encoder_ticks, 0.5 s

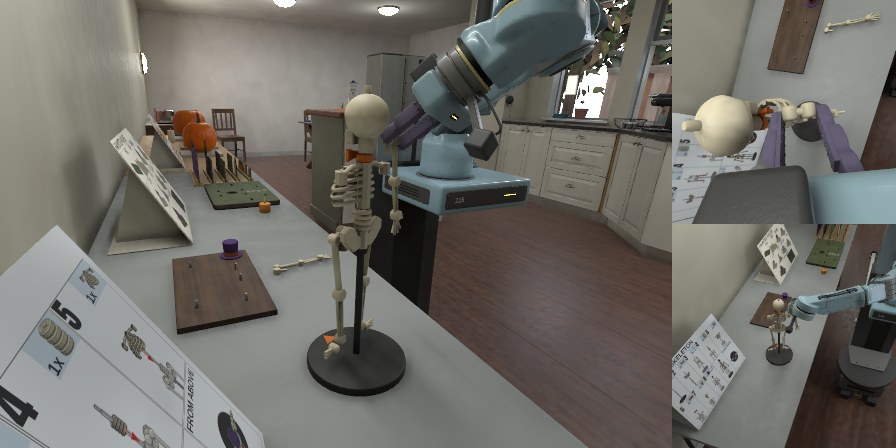R joints 12 69 -65 56 -18 92 82, 505 -472 323, -57 -49 -66, -42 86 -28, 31. Torso joints 572. Camera 931 -744 363, -86 40 -31, 41 91 2
2179,2829,1303,2683,1840,3096,2980,31,572

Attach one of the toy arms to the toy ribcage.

2189,2835,1309,2668,1841,3100,2976,0,572
